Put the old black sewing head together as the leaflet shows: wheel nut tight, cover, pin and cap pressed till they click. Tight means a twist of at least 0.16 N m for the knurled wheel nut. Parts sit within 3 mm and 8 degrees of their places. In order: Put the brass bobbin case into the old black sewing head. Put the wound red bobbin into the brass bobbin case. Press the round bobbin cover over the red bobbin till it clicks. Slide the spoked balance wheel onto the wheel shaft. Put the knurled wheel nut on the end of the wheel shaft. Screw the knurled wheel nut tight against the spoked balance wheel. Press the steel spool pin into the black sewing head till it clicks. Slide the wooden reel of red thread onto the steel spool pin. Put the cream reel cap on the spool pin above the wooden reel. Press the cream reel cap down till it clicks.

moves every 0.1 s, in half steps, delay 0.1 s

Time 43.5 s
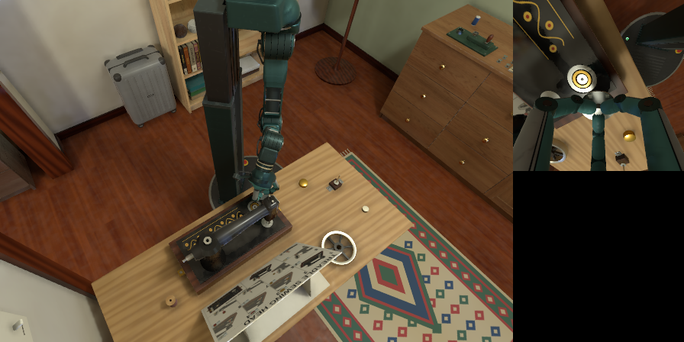C557 R512755390503600496547502588008t500488636i511506636m489506637e523735462

Rm517489485
hold
R504502499
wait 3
R494512489
R485522479
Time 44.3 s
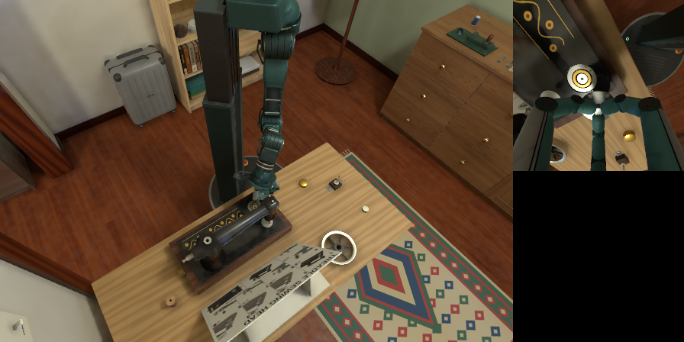C557 R512755390503600496547502588008t500488636i511506636m489506637e523735462

R477530470t500512492i485491487m517489485
R475532466m517489485
R477532470m517489485
R483530477m517489485
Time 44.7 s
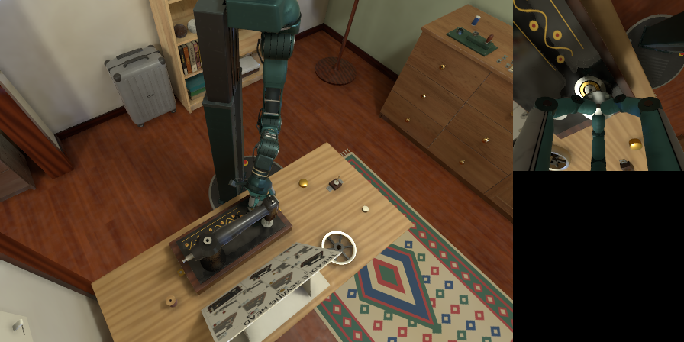C557 R507761384503600496547502588008t500488636i511506636m489506637e522734459

R493524487m517489485
R499518496t500508494i489493490m512491489
R502512500t500508495i489494491m512491490
Rt500509494i487493490m514490489
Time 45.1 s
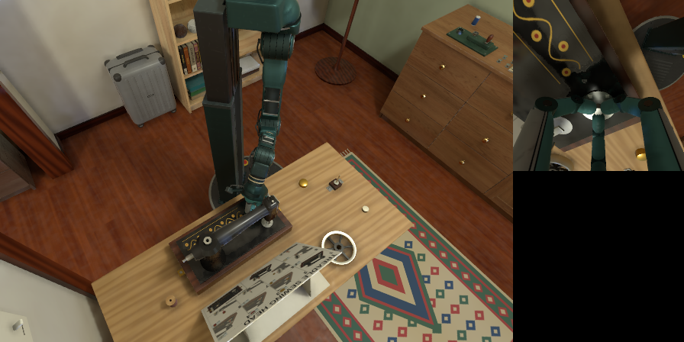C557 R505765381503600496547502588009t500487636i511506636m489506637e522734459

Rt500511493i486492489m515490487
Rt500512492i485491487m517489485
R502506500m517489485
R502510500m517489485
R502516500m517489485
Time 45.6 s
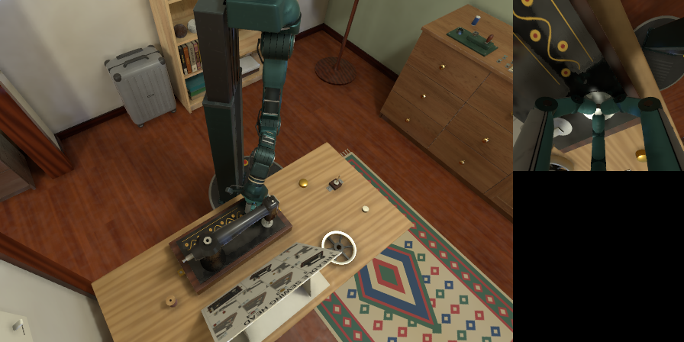C557 R505765381503600495547503588009t500488636i511506636m489506637e522734459

R502520500m517489485
R504526499m516489486
R504530499m516489486
R504532499
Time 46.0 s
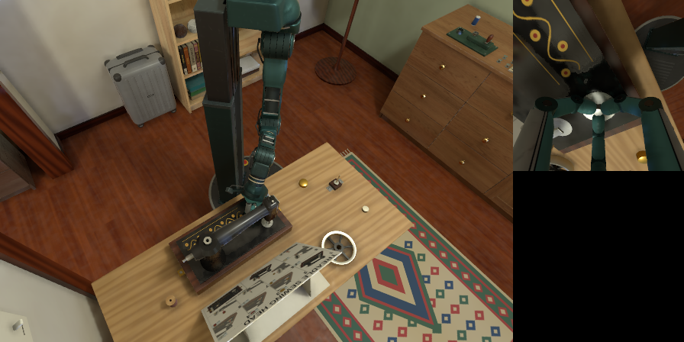C557 R505766381503600494547504588009t500488636i511506634m489506636e522734460

R502532500
R502530500
R502520500
R502510500
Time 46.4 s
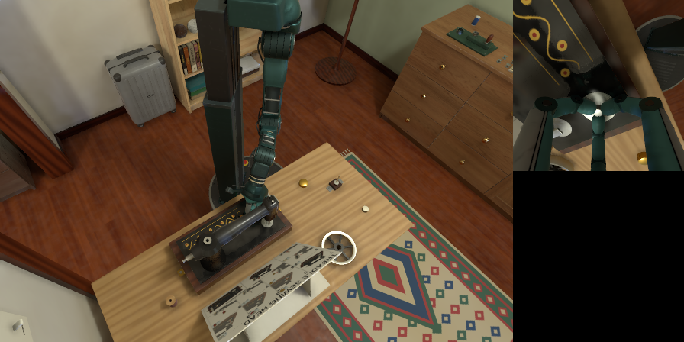C557 R505766381503600494547504588009t500487636i511506634m489507635e522734459

R502502500
R502496500t500512491
R502496500
R502494500
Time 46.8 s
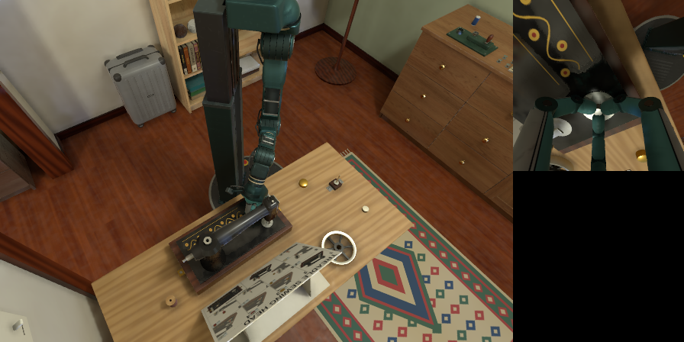C557 R505766381503600496547502588009t500487636i511506635m489506636e522735459

hold
hold
Rt500509493i488493490m514492489
Rt500503498i496497497m505497497
Rt500499500i501500500m499500500
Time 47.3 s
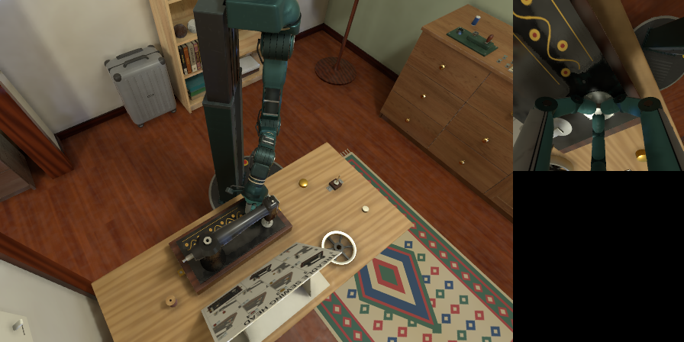C557 R505765381503600496547502588009t500487636i511506636m489506637e522734459

R500496502t500499500
R500484502t500498499i502501499m498501499
R505472503500500500500t500497500i503502500
R521470512494498501500t500494500i505503500m495503500
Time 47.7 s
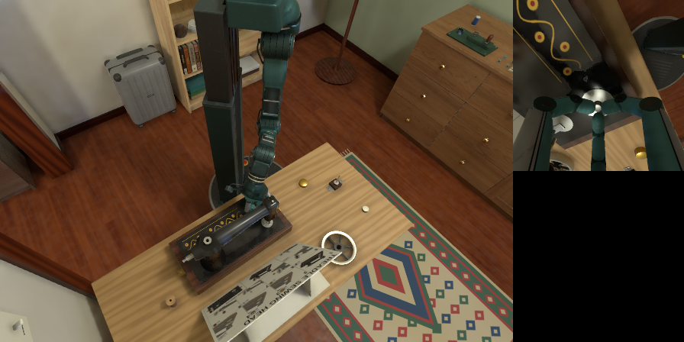C557 R505761382503600495547503588013t500485636i513507636m487507637e522734458

R542480526486498503500t500492500i507504501m492504500
R567496539474502501500
R586508542463504499500
R598510529462506494500i502501500
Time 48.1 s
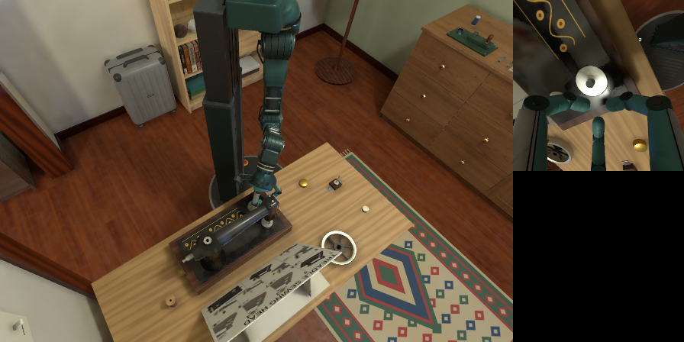C557 R517759388502597478548519586029t500477636i519511637m480511637e524736474

R602508508469506488500
R600508478481504488500
R597512454492496489500
R591512436495486495500
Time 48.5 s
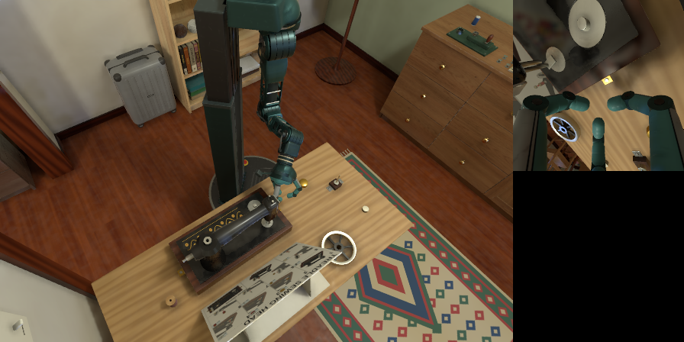C557 R537759385508592462551529581030t500477636i520512636m480512637e522736478

R588514431496476501500
R584514430497466507500
R581514428498458511500
R581514426503452516500
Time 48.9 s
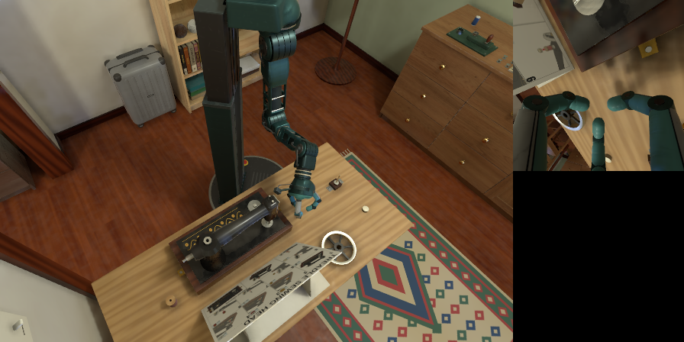C557 R555762370513592463530532590030t500477636i520512636m480512637e528735464

R583514426510450520500
R585510425517450521500
R584506430518452519500
R577502437515462515500
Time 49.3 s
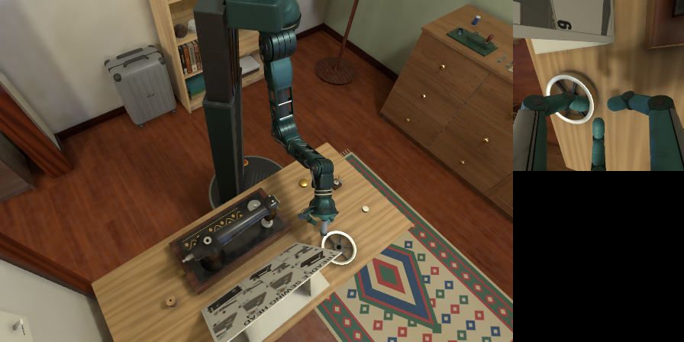C557 R572763356510597477493524597030t500477636i520512636m480512637e539729443

R569498447512472510500
R557496460507482507500
R543496471505488503500
R523500485
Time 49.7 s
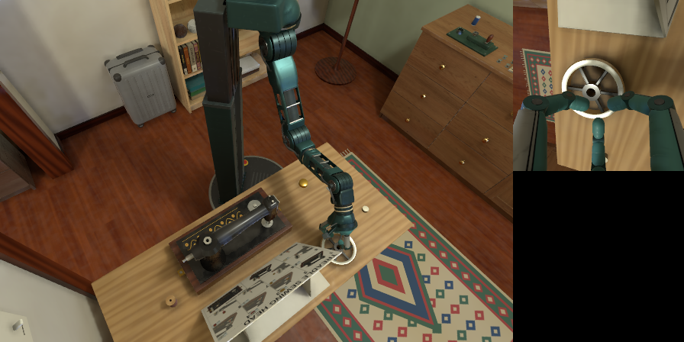C557 R584762347507599485477517596030t500477636i520512636m480512637e547720430

R509502494
hold
hold
Rt500498503i502501502m498501502
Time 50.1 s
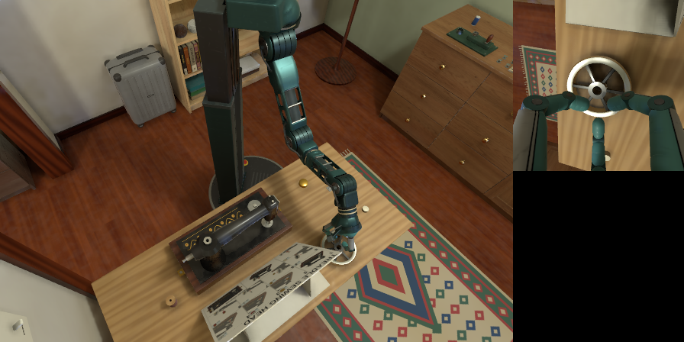C557 R584762347507599485477517596030t500477636i520512636m480512637e548719429

Rt500485512i513508511m487507511
Rt500466517i532519517m468518517
Rt500449512i545526513m456526513
Rt500458504i538522504m462522504
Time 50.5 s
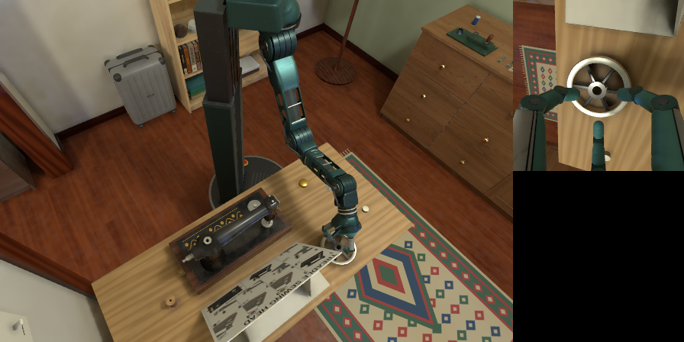C557 R584762347507599485477517596101t500441654i551529654m449529655e548719430

Rt500474498i522513498m478513498
Rt500490498
hold
hold
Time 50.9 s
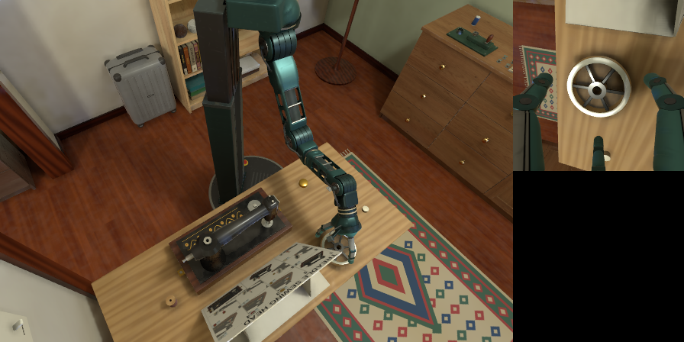C557 R584762347507599485477517596148t500416652i572542653m428542653e548719430

R504516491507500505500
R505532485516500507500
R506544480520500510500
R506550480520500510500
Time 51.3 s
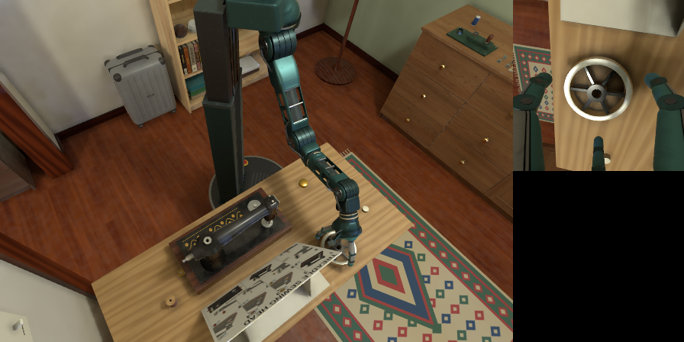C557 R585767345503600494476507597148t500415652i573542652m427542653e550714424

R505544487514500507500
R503538493
R502532498
R504524497
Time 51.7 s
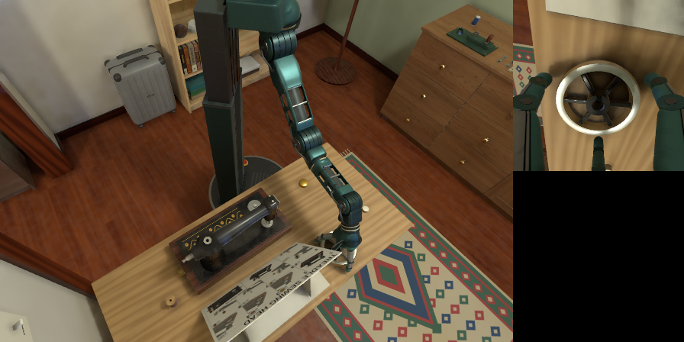C557 R585775344500600500476500597148t500415652i573542652m427542653e553708418

hold
R504508497
hold
hold
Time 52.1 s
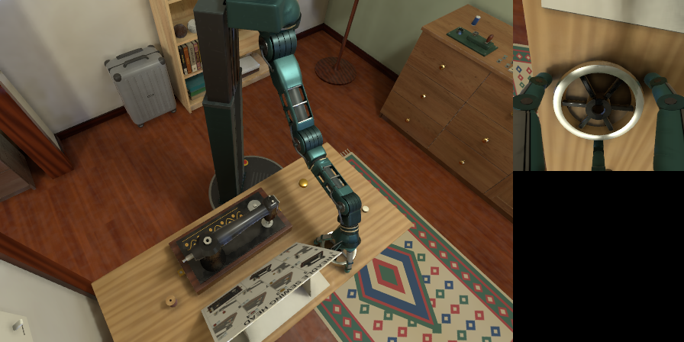C557 R585776344500600500476500597148t500415652i573542652m427542653e553708418

Rt500504500i498499500m502499500
Rt500509500i493496500m507496500
Rt500512500i490494500m510494500
Rt500510500i490494500m509495500
Rt500504501i500500501m499500500
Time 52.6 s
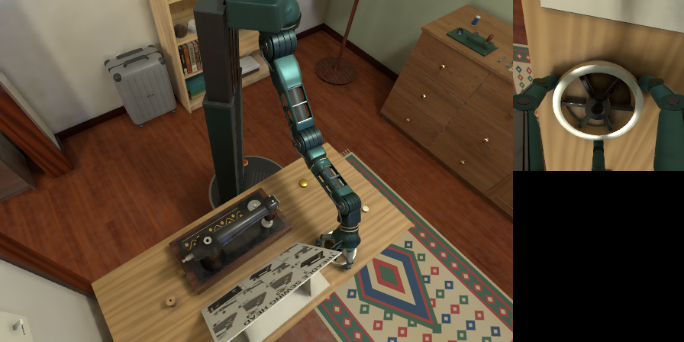C557 R585776344500600500476500597132t500426652i564537652m435537652e553708418

Rt500513503i479488503m521488503
Rt500532502i455474498m546474498
Rt500546498i439465487m562464488
R504504497i441466488
R504492497
